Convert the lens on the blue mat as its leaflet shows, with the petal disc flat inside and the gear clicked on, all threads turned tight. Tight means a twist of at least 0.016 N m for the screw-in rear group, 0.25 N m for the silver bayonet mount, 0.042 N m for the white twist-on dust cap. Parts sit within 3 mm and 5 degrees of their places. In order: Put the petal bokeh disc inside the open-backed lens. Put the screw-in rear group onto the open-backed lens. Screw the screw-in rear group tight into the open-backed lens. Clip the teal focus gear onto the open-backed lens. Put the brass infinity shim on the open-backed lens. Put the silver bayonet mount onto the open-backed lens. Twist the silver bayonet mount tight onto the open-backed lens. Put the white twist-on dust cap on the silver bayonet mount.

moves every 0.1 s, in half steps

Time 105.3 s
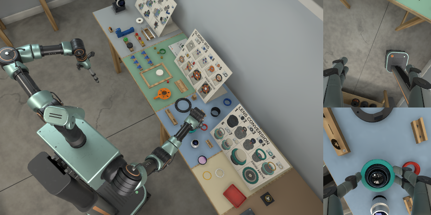C562 R550871414498599512598500520064t500459641i512540643m488541642e500818347 L392813475500600500576500436127t500575645i512426647m488426647e322738440

R499524496
R499524496
R499522496t500532491i500476496m500474492
R499512496
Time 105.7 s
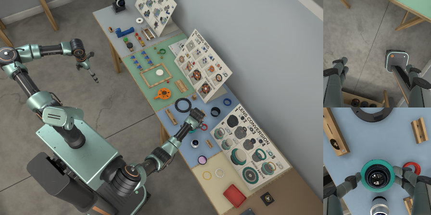C562 R550871415498599513598499520064t500459641i512540642m488541642e501818347 L392813475500600500576500436127t500575645i512426647m488426647e323737440

R499504496
R499494496
R499488496
R499484496
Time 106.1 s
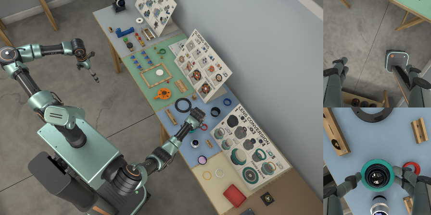C562 R550870415497599512598500520064t500459641i512540643m488540641e500819347 L392813475500600500576500436127t500575645i512426647m488426647e322737440

R499484496
hold
hold
hold
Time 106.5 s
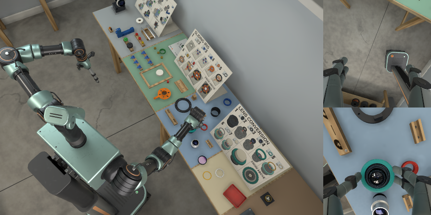C562 R550869414498599512598500520064t500459641i512540643m488540641e500819347 L392813475500600500576500436127t500575645i512426647m488426647e322738440

hold
R500496498
hold
hold
hold
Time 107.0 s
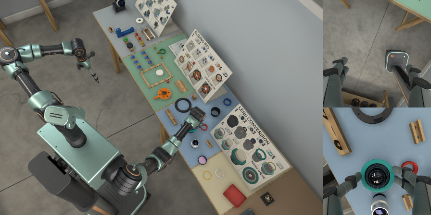C562 R550869414498599512598500520064t500459641i512540643m488540641e500818347 L392813475500600500576500436127t500575645i512426647m488426647e322738440

R499500496
R499504496
R500504498
R500500498
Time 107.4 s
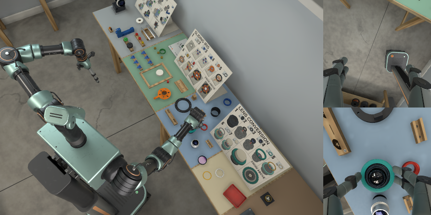C562 R550870414498599512598500520064t500459641i512540643m488540641e500819347 L392813475500600500576500436127t500575645i512426647m488426647e322738440

R500498498
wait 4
Rt500517497i500488499m500487498
Rt500500501i500499500m500499500
Rt500499502i500501502m500501502
Rt500498503i500503504m500503505
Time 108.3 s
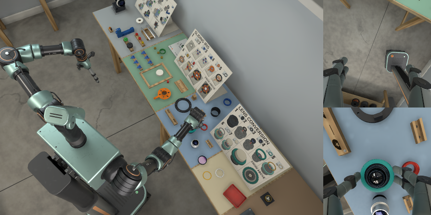C562 R550870414498599512598500520068t500456642i512541644m488542642e500819347 L392813475500600500576500436127t500575645i512426647m488426647e322738440

Rt500498502i500503503m500503505
Rm500502503
Rm500502501
Rt500499501i500501500m500501500
Ri500502500
hold
R501498496
hold
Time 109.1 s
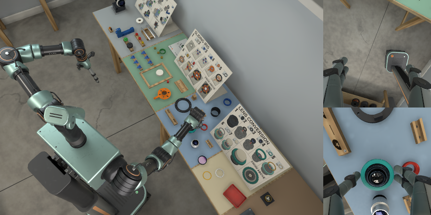C562 R550870414498599512598500520075t500453645i512546647m488546647e500819347 L392813475500600500576500436127t500575645i512426647m488426647e322738440

R502490498
R502474498
R502462498
R499462496
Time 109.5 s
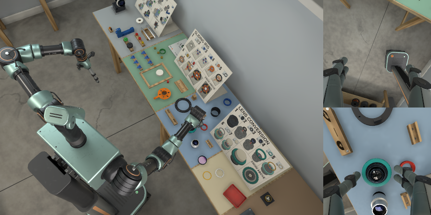C562 R550865415498599512598500520075t500453645i512546647m488546647e501818347 L392813475500600500576500436127t500575645i512426647m488426647e322738440

R499468496
R500480498
R502488498
hold
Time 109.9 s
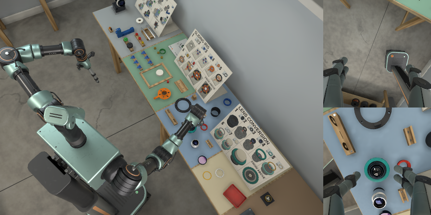C562 R550861415498599512598500520075t500453645i512546647m488546647e501817348 L392813475500600500576500436127t500575645i512426647m488426647e322738440

hold
hold
R502494481505506493500t500507494i500491491m500492491
R507488464509514486500t500511489i500488486m500488486
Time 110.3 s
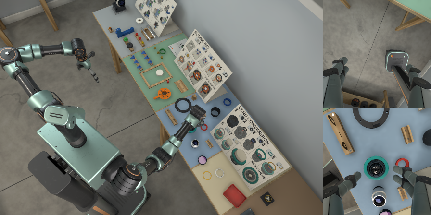C562 R551860412502599514599496516065t500458642i512539642m488540642e500819346 L392813475500600500576500436127t500575645i512426647m488426647e322738440

R511484443512522479500t500512491i500495497m500494497
R516482426516526477500t500512497i500494500m500493500
R520484413516530479500t500499500i500498496m500498496
R526486403515536483500t500497497
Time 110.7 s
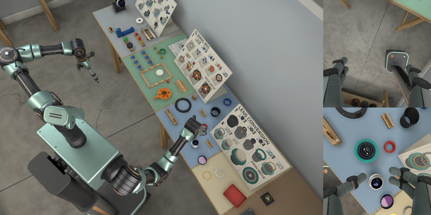C562 R555856396522595523598479494048t500467636i512532636m488532636e495829329 L392813475500600500576500436127t500575645i512426647m488426647e322738440

R527492399509538494500
R529498397504536501500t500501497i500501500m500501500
R530500394503538504500t500509500i500493498m500493498
R529500397503538506500t500499501i500500499m500500499
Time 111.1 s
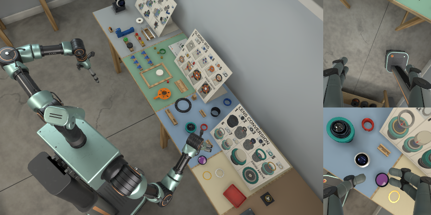C562 R562856374528594519592480465043t500470633i512530633m488530633e501830304 L392813475500600500576500436127t500575645i512426647m488426647e322738440

R528504395502538508500t500498499i500502499
R529510397500536510500t500496498
R527524407495532517500
R525538418493530526500
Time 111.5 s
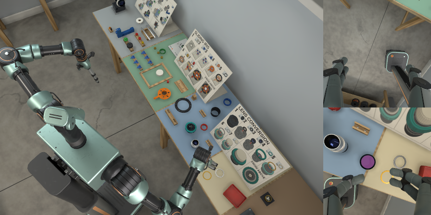C562 R567860352522597511581488443050t500466631i512533632m488533632e512819281 L392813475500600500576500436127t500575645i512426647m488426647e322738440

R523546430490526531500
R519548441488522531500
R514544455491516526500
R508536468493512518500
